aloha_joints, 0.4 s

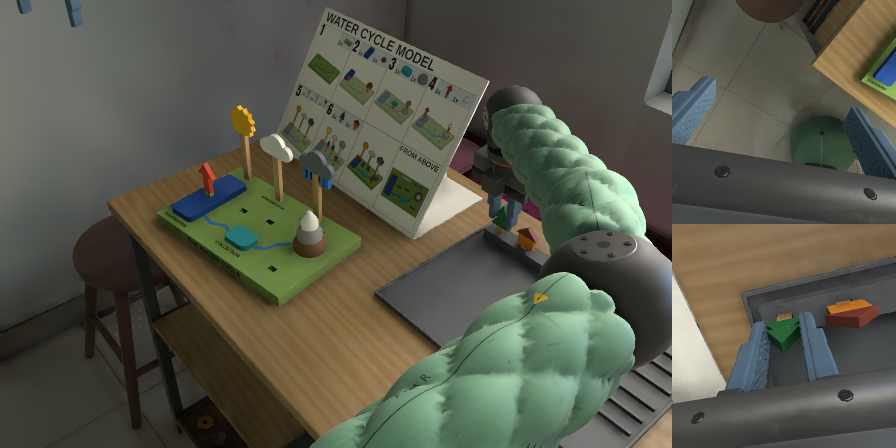R joints 95 26 -109 56 -83 72 -128, 1059 -260 62, 12 -5 -99, -39 -92 0, 26. L joints 106 55 -93 77 -84 102 -158, 875 522 336, 0 0 -100, 0 -100 0, 110. Torso joints 559. Camera 123 -431 776, 69 36 -63, 47 -88 0
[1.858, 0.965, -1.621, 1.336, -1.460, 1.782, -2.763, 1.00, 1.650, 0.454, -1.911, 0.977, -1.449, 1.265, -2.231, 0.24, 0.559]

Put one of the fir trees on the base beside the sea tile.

[1.858, 0.965, -1.621, 1.337, -1.460, 1.782, -2.762, 1.00, 1.715, 0.464, -1.888, 1.007, -1.437, 1.335, -2.228, 0.16, 0.560]
